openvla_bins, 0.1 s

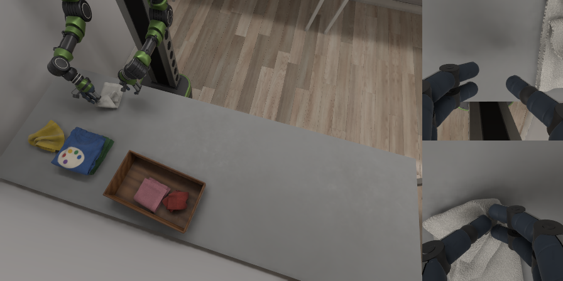R -664 -229 1121, -6 48 88, -98 -21 5, 0, tips 0 -10 145, 12 5 147, -12 4 146. L -452 -292 1125, -17 29 94, -95 -29 -8, 28, tips 0 23 145, 12 -22 147, -12 -22 147. Base. Camera 1835, 1 -34 -94

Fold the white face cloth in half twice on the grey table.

127 132 130 128 128 128 0 128 128 128 128 128 128 128 128 128 128 128 128 128 128 128 57 128 128 128 128 128 128 128 128 128 128 128 128
